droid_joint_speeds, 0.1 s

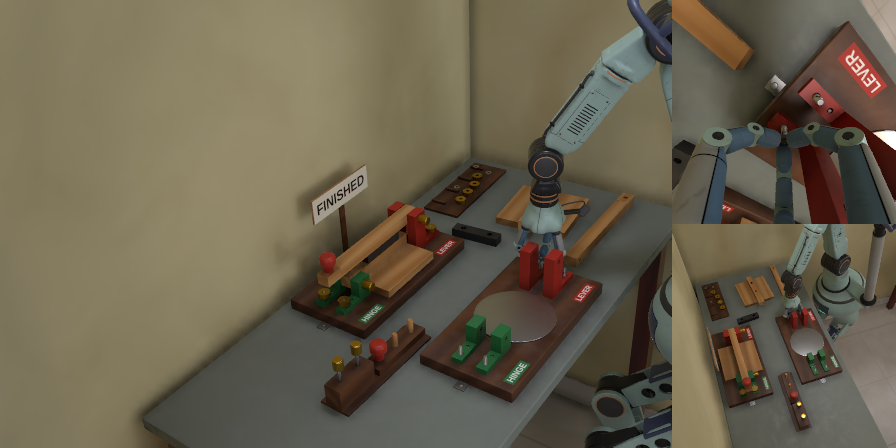R joints -8 0 137 -3 33 -75, 284 40 65, 0 0 -100, 9 100 0, 10, tips 0 -13 132, 11 6 133, -11 7 133. Torso joints 181. Base. Camera 45 1612 1150, 36 -77 -52, -92 -37 -9

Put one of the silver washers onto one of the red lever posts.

[0.01, 0.04, 0.00, 0.00, -0.04, 0.00, 1.00, 0.000, 0.000, 0.000, 0.000, 0.000, 0.000, 0.000, 0.000, 0.000, 0.000, 0.000, 0.000, 0.00]
